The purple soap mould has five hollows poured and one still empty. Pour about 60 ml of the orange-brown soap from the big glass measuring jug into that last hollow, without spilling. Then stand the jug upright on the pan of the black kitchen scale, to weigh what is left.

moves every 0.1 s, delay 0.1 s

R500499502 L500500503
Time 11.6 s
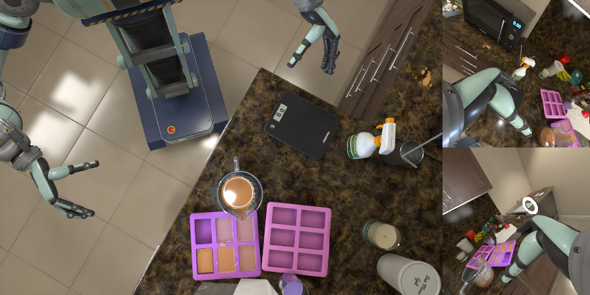C584 R423684242587549494496495400096t515488623i521606624m504606625r487607622e329713312 L557679317478556420409459497096t515512623i521394624m504394625r487393622e570696413

Lt507496501i500497499m500499500
Lt537473501i501491496m500491499r500496499
Lt558443487i503475486m500478495r499487495
Lt550418467i505470479m500461483r497472485
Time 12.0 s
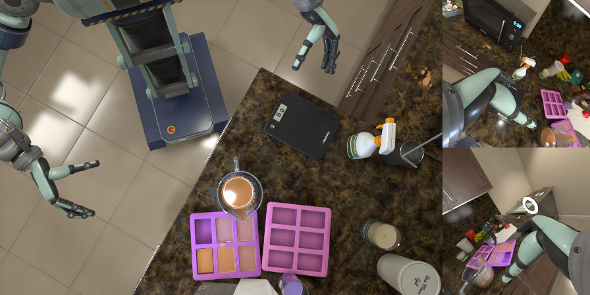C584 R423684242587549494496495400096t515488623i521606624m504606625r487607622e329713312 L557679317477556420409459497089t552488624i522385620m504384624r487388620e570696413

Lt510412453i505470475m500465479r496469480
Lt485439464i503484485r496479484
Lt479469482i501495495m501491491
Lt489491496i500503502m501497498
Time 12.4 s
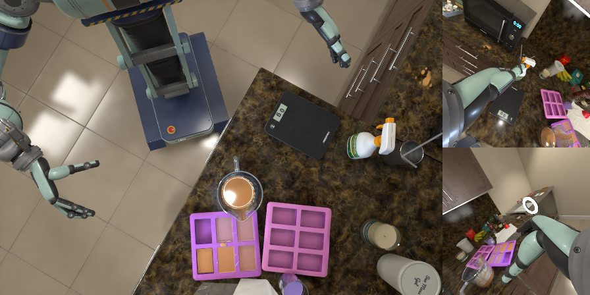C584 R423684242587549494496495400096t515488623i521606624m504606625r487607622e329713312 L557679317477556420409459497033t563401577i527358599m504349603r483358601e570696413

Lt497498499i498520512m500510508r500504504
Lt502502501i497542512m500537518r502523513
Lt504505503i497551502m500556511r503546512
Lt504504502i498538493m500551498r503549503
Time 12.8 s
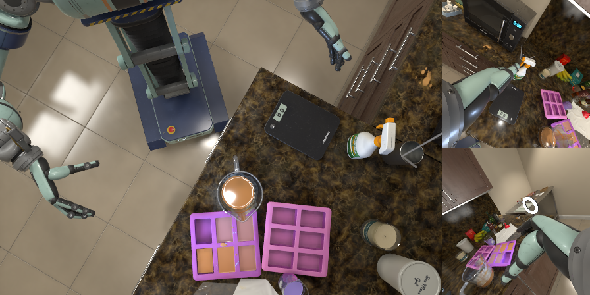C584 R423684242587549494496495400096t515488623i521606624m504606625r487607622e329713312 L557679317477556420409459497000t561401578i523401613m504384620r484383614e570696413

Lt503503501m500531492r502537494
Li500506496
Lt501501501m500505498r501508497
Lr500504498
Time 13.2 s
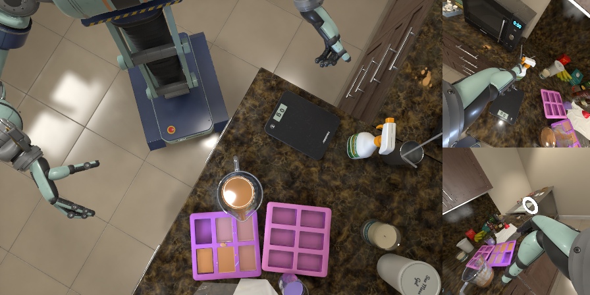C584 R423684242587549494496495400096t515488623i521606624m504606625r487607622e329713312 L557679317477556420409459497000t564404579i523419605m505415612r487420608e570696413

Lr500502498
L498499501500502500500
L496500498500504500500
L494501496499506500500
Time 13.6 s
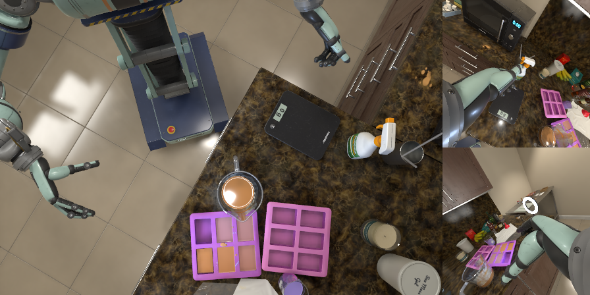C584 R423684242587549494496495400096t515488623i521606624m504606625r487607622e329713312 L557679316475556421409459499000t564404579i523420605m504416611r487422606e570696412

L491502494499508500500
L488503492499510501500
L486504490498512501500
L484504488497514500500
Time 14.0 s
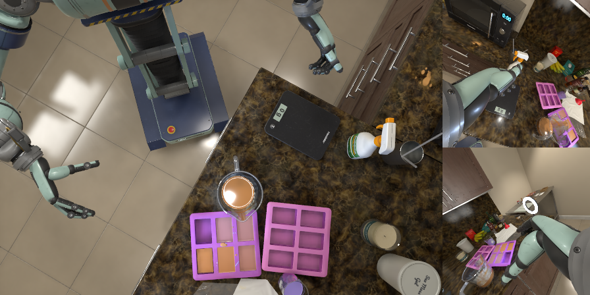C584 R423684242587549494496495400096t515488623i521606624m504606625r487607622e329713312 L552680312465555424410459513000t564404579i523420605m504416611r487422606e569697412

L481504487496516500500
L478503486495518501500
L476503486494519501500
L474502485493520501500
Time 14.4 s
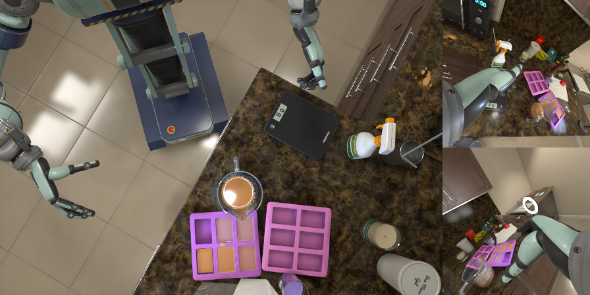C584 R423684242587549494496495400096t515488623i521606624m504606625r487607622e329713312 L542682305446550432416460537000t564404579i523420605m504416611r487422606e569699411

L473501485491520500500
L472500486489520501500e501500490
L471499486487520501500e501501491
L472496487485520501500e501502489
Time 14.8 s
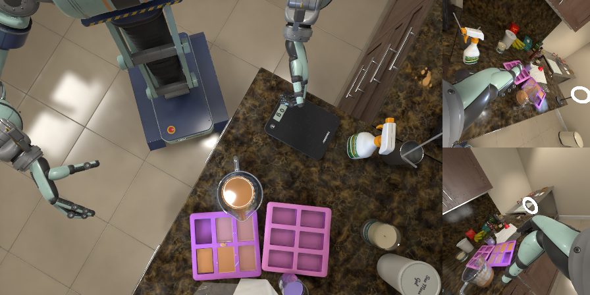C584 R423684242587549494496495400096t515488623i521606624m504606625r487607622e329713312 L530682298428541444431468565000t564404579i523420605m504416611r487422606e568701409

L473494487483519502500e501503488
L475494488481517502500e500504487
L477493488480514502500e500505486
L480491489479511503500e499507484
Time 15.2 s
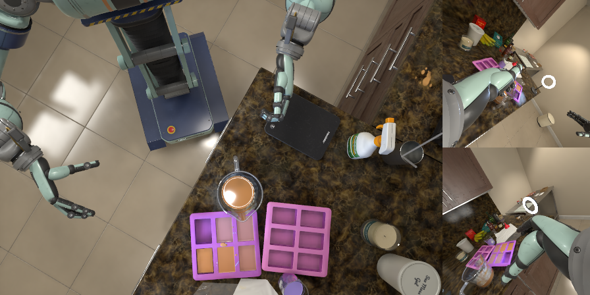C584 R423684242587549494496495400096t515488623i521606624m504606625r487607622e329713312 L519679291415527455450487586000t564404579i523420605m504416611r487422606e567704407

L483490489477509503500e498508483
L487491489476506503500e497509482
L491492488477502503500e496511481
R499500502 L495493488477498503500e495513480
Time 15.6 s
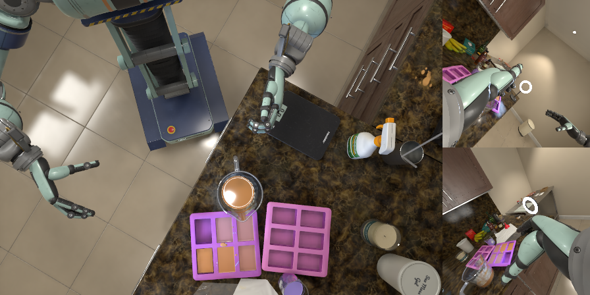C584 R423684242587549494496495400096t515488623i521606624m504606625r487607622e329713312 L513675285410510457458514590000t564404579i523420605m504416611r487422606e567706404

L499494488478495503500e494514480
L502496489479492504500e493514480
L504493491482490507500e494513480
L508491492485488510500e494512479
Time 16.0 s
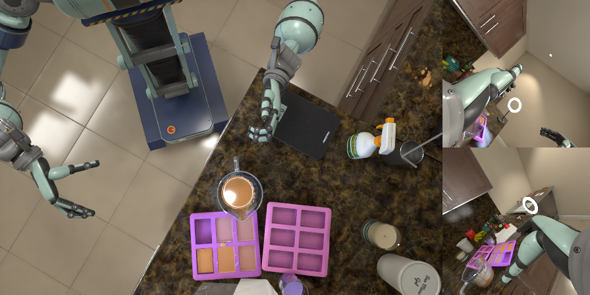C584 R423684242587549494496495400096t515488623i521606624m504606625r487607622e329713312 L514673279415491448448537577000t564404580i523420605m504416611r487422606e566708400

L511491493488487512500e494512479
L514494492490485512500e493511479
L518500491493483511500e493511479
L520505491497481510500e494510480
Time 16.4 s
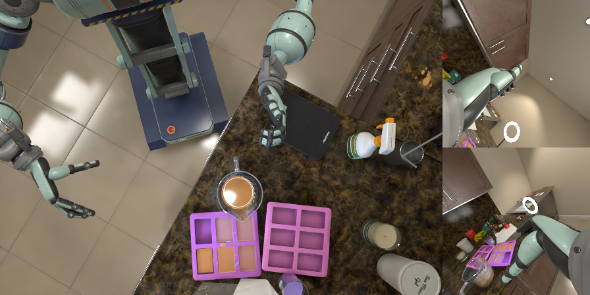C584 R423684243587549494496495400096t515488623i521606624m504606625r487607622e329713312 L520670274431470434428538558000t564404580i523420605m504416611r487422606e565710395

L522513491501480509500e494509481
L522518492504479508500e494508482
L522522493506479506500e494507482
L521527494509480505500e495507482
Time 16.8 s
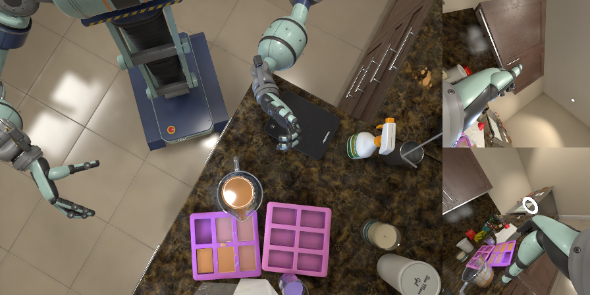C584 R423684243587549494496495400096t515488623i521606624m504606625r487607622e329713312 L531678270457467416410527535000t564404580i523420605m504416611r487422606e564711392

L520531495511480504500e495507483
L518533497513481503500e495506483
L517534499514482502500e495505484
L514534502515484501500e495505485
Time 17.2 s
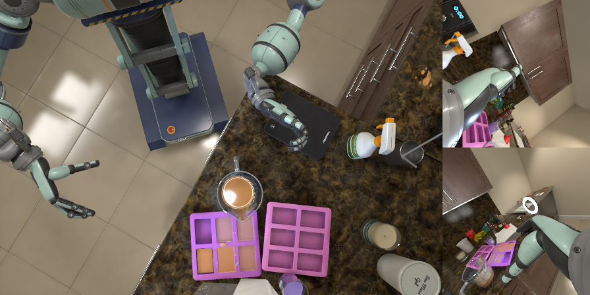C584 R423684242587549494496495400096t515488623i521606624m504606625r487607622e329713312 L540692267483482403403518514000t564404580i523420605m504416611r487422606e564712388

L512533504515486500500e495505486
L510531505515487500500e496504486
L509529506515488499500e496504486
L507526507514490499500e496504488
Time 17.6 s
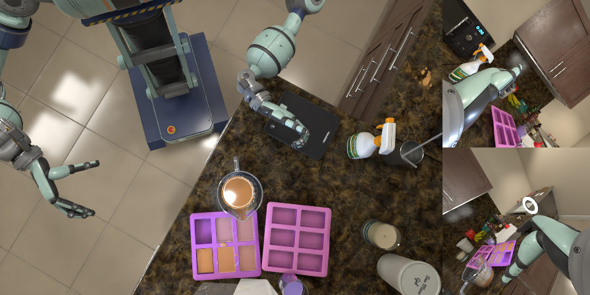C584 R423684243587549494496495400096t515488623i521606624m504606625r487607622e329713312 L545707269502503400401517498000t564404580i523420605m504416611r487422606e563712386

L506523507512492499500e496504489
L505520508511493499500e496503489
L503517507509494499500e496503489
L502512506507495499500
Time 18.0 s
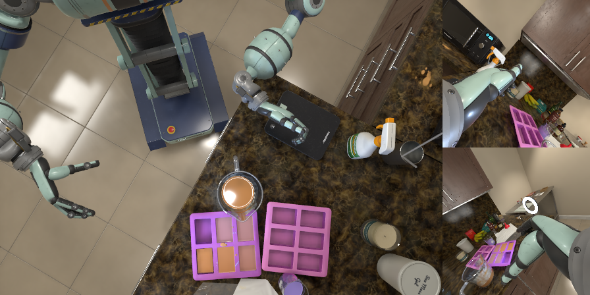C584 R423684243587549494496495400096t515488623i521606624m504606625r487607622e329713312 L547716272513519403402519491000t564404580i523420605m504416611r487422606e563712384

L501508505505497500500
L501505504504498500500
hold
hold
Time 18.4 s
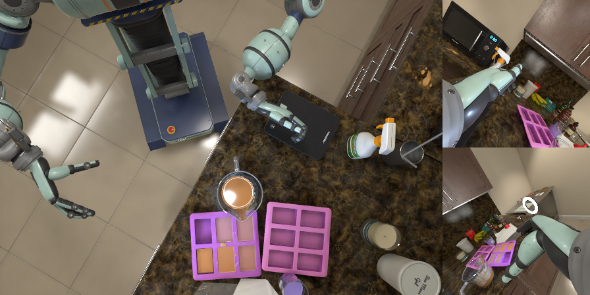C584 R423684243587549494496495400096t515488623i521606624m504606625r487607622e329713312 L548719273516524404403520489000t564404580i523420605m504416611r487422606e562713384

hold
hold
hold
L499498502
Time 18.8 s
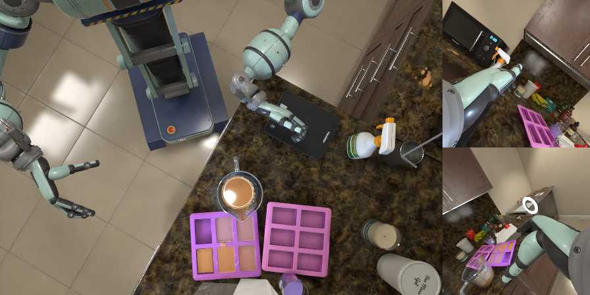C584 R423684243587549494496495400096t515488623i521606624m504606625r487607622e329713312 L548719273516524404403520489000t564404580i523420605m504416611r487422606e562713384

L499498503
hold
hold
hold
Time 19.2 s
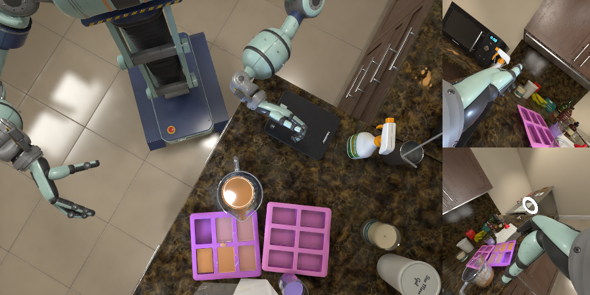C584 R423684243587549494496495400096t515488623i521606624m504606625r487607622e329713312 L548719273516524404403520489000t564404580i523420605m504416611r487422606e563713384

L492499504500498501500
L484499507501496503500
L475498509502494505500
L470497510503492506500
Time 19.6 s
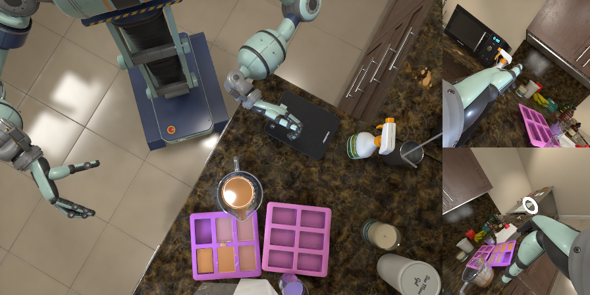C584 R423684243587549494496495400096t515488623i521606624m504606625r487607622e329713312 L542719275520527406403516484000t564404580i523420605m504416611r487422606e559717381

L466498509503492506500e462535474
L463499508502492506500e451542477
L463502506502493505500e445541480
L466502503501494503500e447533483
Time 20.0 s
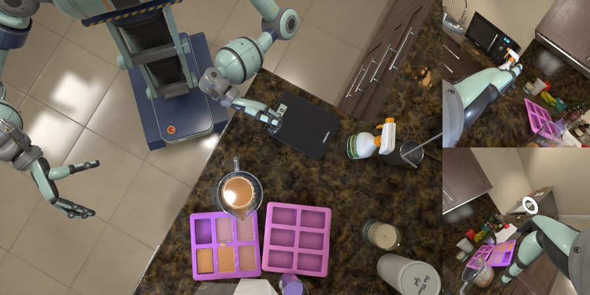C584 R423684243587549494496495400096t515488623i521606624m504606625r487607622e329713312 L528719278528532410404509474000t564404580i523420605m504416611r487422606e541733373

L472504499e454524487
L475505496500499501500e461518490
L480505495e467514492
L484504495e471511494
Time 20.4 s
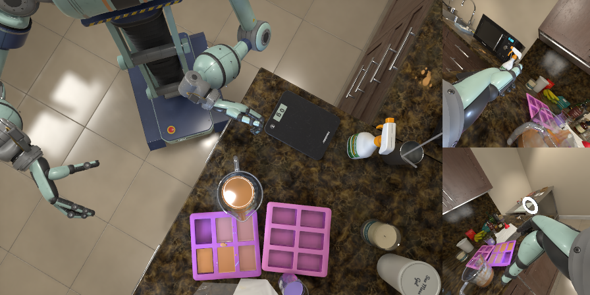C584 R423684243587549494496495400096t515488623i521606624m504606625r487607622e329713312 L517721276530534411405507471000t564404580i523420605m504416611r487422606e525741371

L490502498e481506495
hold
hold
hold
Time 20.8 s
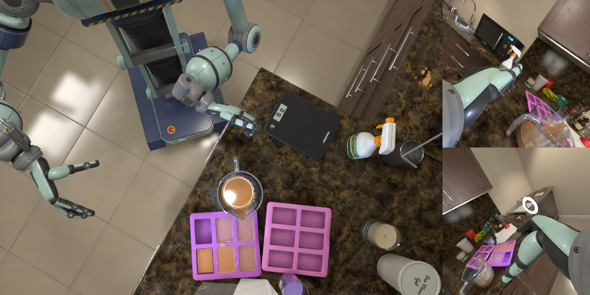C584 R423684243587549494496495400096t515488623i521606624m504606625r487607622e329713312 L515722275530534411405507471000t564404580i523420605m504416611r487422606e520743371

hold
hold
L499506499495500500500e492503502
L499512496490499499500e486507509
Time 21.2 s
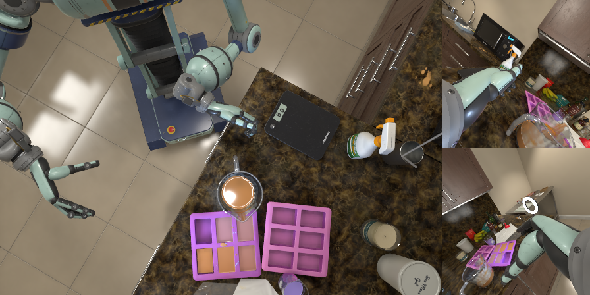C584 R423684242587549494496495400096t515488623i521606624m504606625r487607622e329713312 L515723275530531410405506471000t564404580i523420605m504416611r487422606e520744372

L499519493485499499500e489506509
L499521491482500499500
L499524491482500499500
R499499501 L499523489483500499500
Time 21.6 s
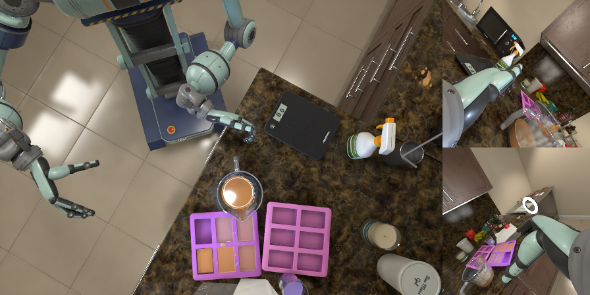C584 R423684243587549494496495400096t515488623i521606624m504606625r487607622e329713312 L514731271531509405405501469000t564404580i523420605m504416611r487422606e516746377

L498516483486500500500
L496508478490500500500
L495502476495500500500
L495499478498500500500e495492468
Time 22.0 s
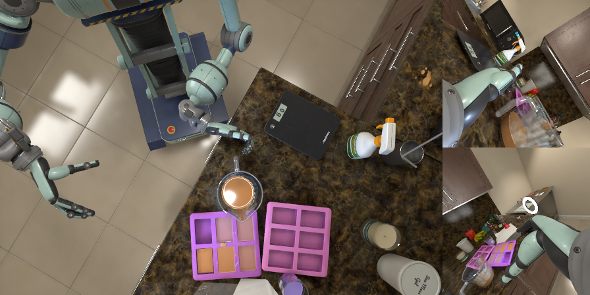C584 R423684242587549494496495400096t515488623i521606624m504606625r487607622e329713312 L513735262531494405405497469000t564404580i523420605m504416611r487422606e512746371

L496498481499500501500e498491470
L497497483
L497498486499501500500
L497498490
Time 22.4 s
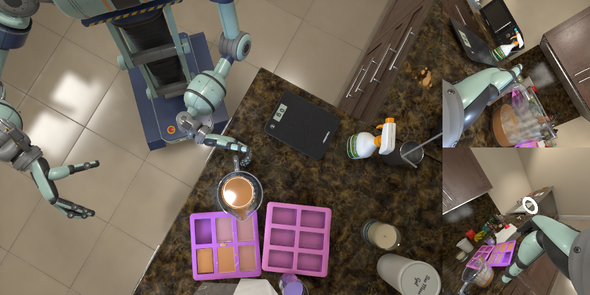C584 R423684242587549494496495400096t515488623i521606624m504606625r487607622e329713312 L512735254531493405405496469000t564404580i523420605m504416611r487422606e512744363

L498499496
hold
L500498501
hold
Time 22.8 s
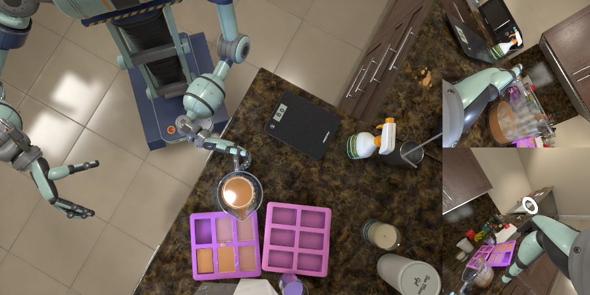C584 R423684242587549494496495400096t515488623i521606624m504606625r487607622e329713312 L512735253530492405405496470000t564404580i523420605m504416611r487422606e511743362

Li500505503m499506503r500506503
Li501506503r499506503
Li501508499m499506503r499510497
Li501510496m501511496r500511496
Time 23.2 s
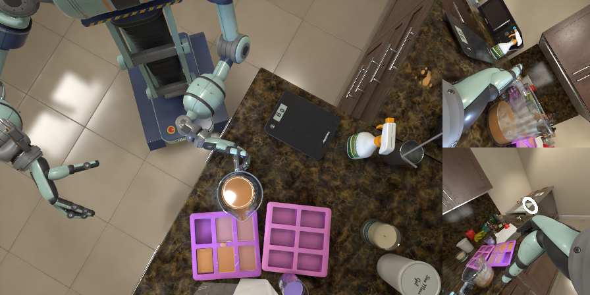C584 R423684242587549494496495400096t515488623i521606624m504606625r487607622e329713312 L512735253530492405405496470000t564404580i524426607m503422614r486428607e511743362

Li500510496m501511495r501510495
Li499509495m501511495r501509495
Li499509495m500510494r501509494
Li499508494m500510494r501509494
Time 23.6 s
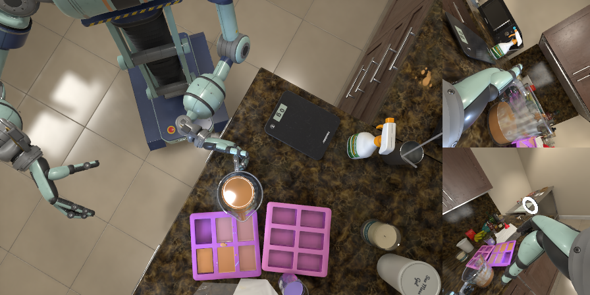C584 R423684242587549494496495400096t515488623i521606624m504606625r487607622e329713312 L512735253530492405405496470000t564404580i523438600m505436608r487441600e511743362

Li499508494m500509493r501508493
Li499507494m501508493r501507493
Li499507493m501508493r501507493
Li499506493m500507492r502506492
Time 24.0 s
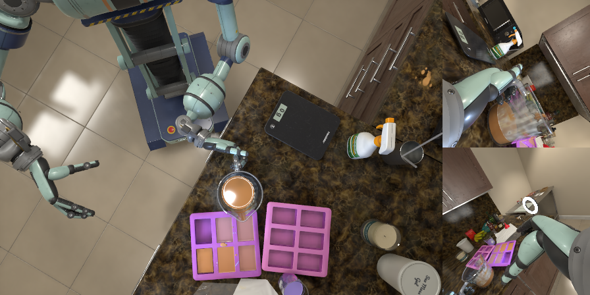C584 R423684242587549494496495400096t515488623i521606624m504606625r487607622e329713312 L512735253530492405405496470000t564404580i522448592m505447598r488451591e511743362

Li499506493m500507492r501505492
Li499505493m501506492r500505492
L500498501498500501500i499504492m500505492r499504492
L501497501495500501500i500504492m500505491r499504492
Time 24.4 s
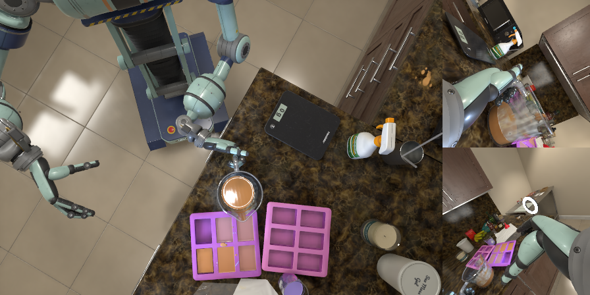C584 R423684242587549494496495400096t515488623i521606624m504606625r487607622e329713312 L512735253530492405405495470000t564404580i521454583m506455588r489457581e511743362

L502497500494500501500i500503492m500504491r499503492
L502497500495500501500i500503492m500503491r501502492
L502496500495499501500i500502492m500503491r502502492
L502496500494499501500i500501493m500502492r502501492
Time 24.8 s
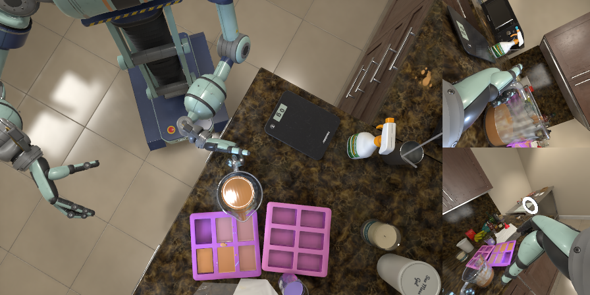C584 R423684243587549494496495400096t515488623i521606624m504606625r487607622e329713312 L513733252531485406405492470000t564404580i521458573m505460576r489460571e511743362

L501497500494500501500i500501493m500501492r503500493
L502497501494500501500i499500493m500501492r503500493
L502496501494500501500i499500493m500500493r502500493
L502496501494500502500i499500493m500499495r499500494
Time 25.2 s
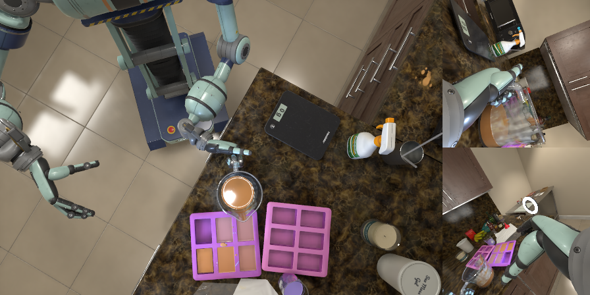C584 R423684242587549494496495400096t515488623i521606624m504606625r487607622e329713312 L514732252531477408405488471000t564404580i520460565m505461566r492460562e511743361

L502497502494500502500i500499494
L501497502495500501500i501498496r499500498
L501498502497500501500i502496500
L500498502i503495502
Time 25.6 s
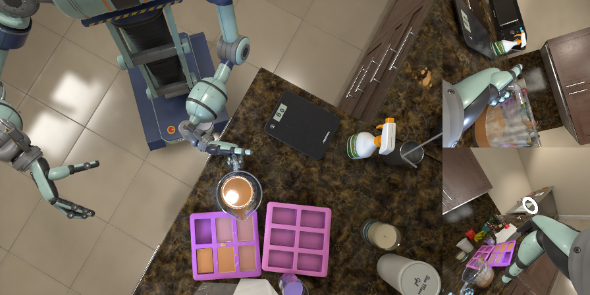C584 R423684242587549494496495400096t515488623i521606624m504606625r487607622e329713312 L515731251531472409405486472000t564404580i520460561m505460564r491460559e511743360

L500498502499500501500
L499498502i501495502
Li500499502m500499502r497500502
Lt499500500m500499501r497500501
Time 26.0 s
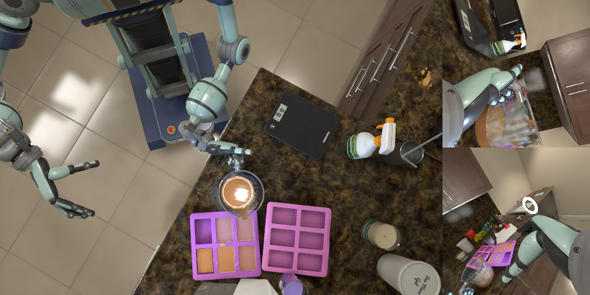C584 R423684242587549494496495400096t515488623i521606624m504606625r487607622e329713312 L515731252531471409405486472000t564404580i522458563m505460564r490460560e511743360

Lt497499500i501499500
Lt496498500i501499499m500499499r500499500
Lt495498499r500499499
Lt495498499i500499499m500499499
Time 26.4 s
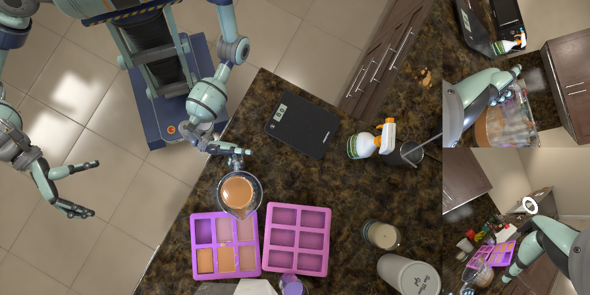C584 R423684242587549494496495400096t515488623i521606624m504606625r487607622e329713312 L515731252531471409405486472000t560402579i522459563m505458564r488458561e511743360

Li500499497m500499497r500500497
Lt497499499r500499497
Lt497499499i501499497m500499497
Li501499497m500499497r500499498
Li501499497m500499497r500499498
Lm500499497r500499498
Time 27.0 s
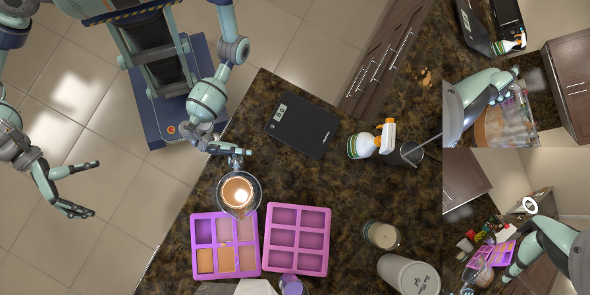C584 R423684242587549494496495400096t515488623i521606624m504606625r487607622e329713312 L515731251531472409405485472000t554400578i522460560m505457560r488456557e511743360

Lm500499497r500499498
Li500499498m500499497r500499498
L499497502m500499497
L499496502m500499497r500499498
L499494502m500499497
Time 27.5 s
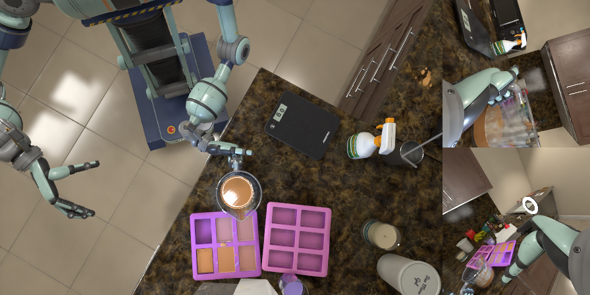C584 R423684242587549494496495400096t515488623i521606624m504606625r487607622e329713312 L515731251531472409405485472000t554400578i522460559m505457557r488455556e511743360

L499493503m500499497
L499491502m500499497r499499498
L499490502
L499488502m500498498r500499498e501494489
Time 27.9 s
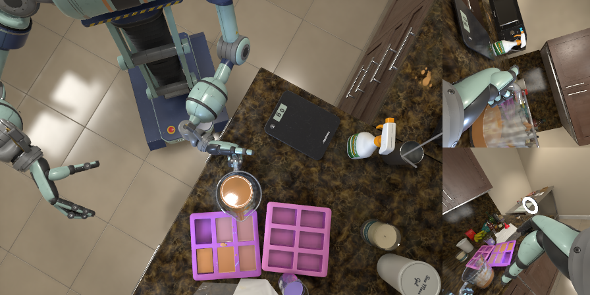C584 R423684242587549494496496400096t515488623i521606624m504606625r487607622e329713312 L515730252532472409405485471000t554400578i522460560m505457554r488456555e511743360

L499486502r500499498
L500483502
L500480502m500498499r500499498
L500478502r500499498
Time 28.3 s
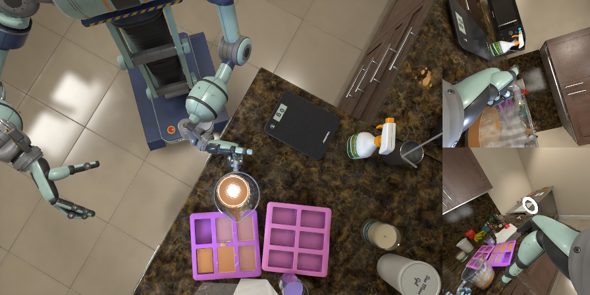C584 R423684242587549494496496400096t515488623i521606624m504606625r487607622e329713312 L515725252532473409405485472000t554400578i522460560m505456553r488456554e512742360

L499478502497500500500
L499481502r500499498
L499484502
L499487502r500499498
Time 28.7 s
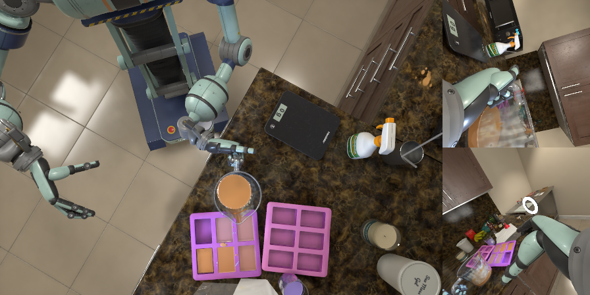C584 R423684242587549494496496400096t515488623i521606624m504606625r487607622e329713312 L515718252531472409405485472000t554400578i522460560m505456552r488456554e513741359

Lr500499498
hold
L500497502
Lr500499498
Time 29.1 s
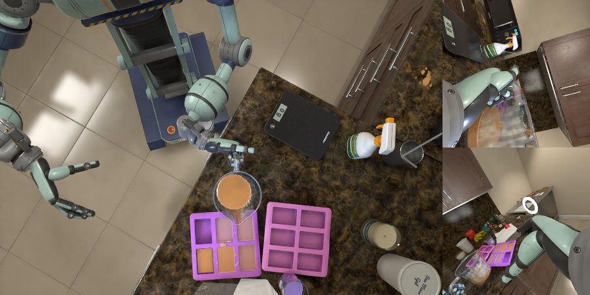C584 R423684242587549494496496400096t515488623i521606624m504606625r487607622e329713312 L515716252531472409405485472000t554400578i522460560m505456552r488456553e513741358

hold
hold
hold
L499496503
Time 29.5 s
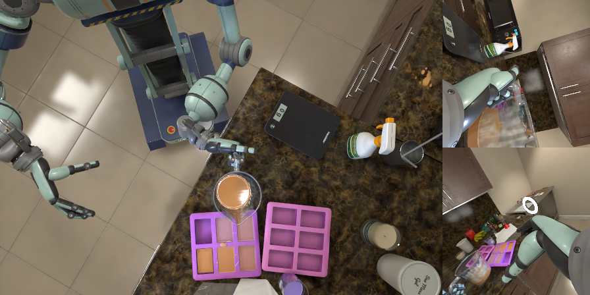C584 R423684242587549494496496400096t515488623i521606624m504606625r487607622e329713312 L515716252531472409405485472000t554400578i522460560m505456552r488456553e513741358

hold
hold
hold
L496495500500500500500
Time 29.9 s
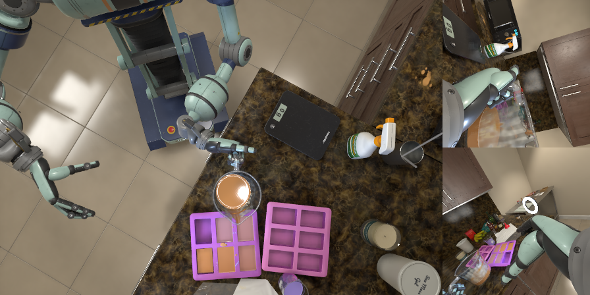C584 R423684242587549494496496400096t515488623i521606624m504606625r487607622e329713312 L515716252531472409405485472000t554400578i522460560m505456552r488456553e513741358

L492493499502501500500
L488491497504501499500e496495486
L486490496506501499500e495494484
L484489494508502499500
